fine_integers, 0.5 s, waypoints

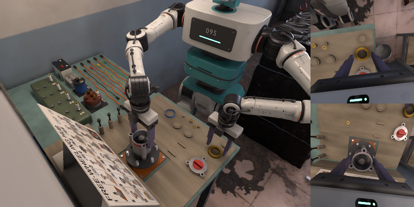R 570 -6 950, 0 0 -100, 9 100 0, 86. L 338 222 849, 0 0 -100, 9 100 0, 71. Base. Camera 919 358 1602, -56 -47 -68, -65 76 1
56966,-637,95001,1407,31381,-3,8606,33776,22197,84892,1457,31367,48,7058,0,0,0

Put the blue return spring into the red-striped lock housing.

56496,-782,97521,1401,31387,19,8632,33774,22198,84907,1457,31366,49,7008,-1,0,0
